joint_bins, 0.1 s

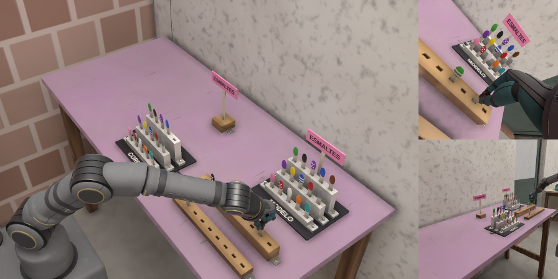R joints 48 38 15 73 20 43 -50, 548 -289 83, 0 0 -100, 100 0 0, 0, tips 13 32 106, 14 47 106, 6 37 62. Torso joints 452. Base. Camera -12 -828 1046, 44 61 -66, 81 -58 0

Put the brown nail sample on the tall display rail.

128 126 128 126 128 131 130 0 129 131 127 128 125 126 128 128 126 128 128 128 128
